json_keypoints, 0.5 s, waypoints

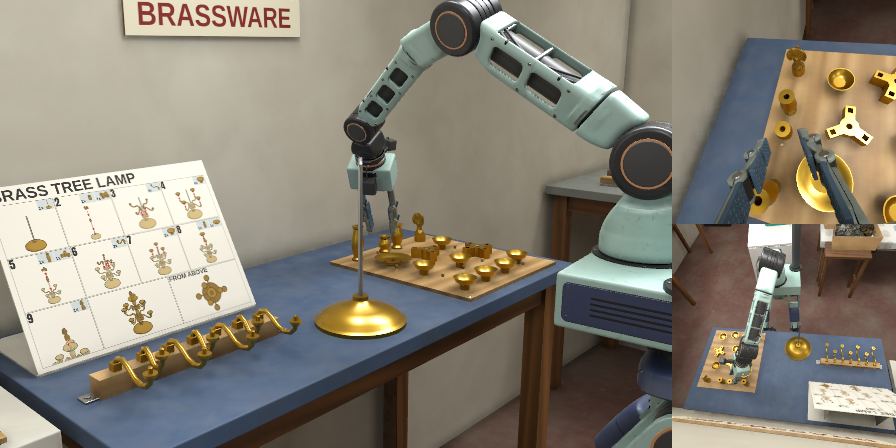R 661 -206 80, 19 -48 -86, -94 -35 -1, 43. Base. Camera -272 1116 460, 61 -76 -23, -78 -63 -1
{"arm": {"points": [638.9, -148.3, 182.3, 690.8, -195.0, 79.8, 632.1, -217.1, 79.3]}, "base": [0.0, 0.0, 0.000]}

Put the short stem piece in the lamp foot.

{"arm": {"points": [648.0, -173.4, 135.6, 700.7, -220.5, 33.7, 642.1, -243.0, 33.1]}}
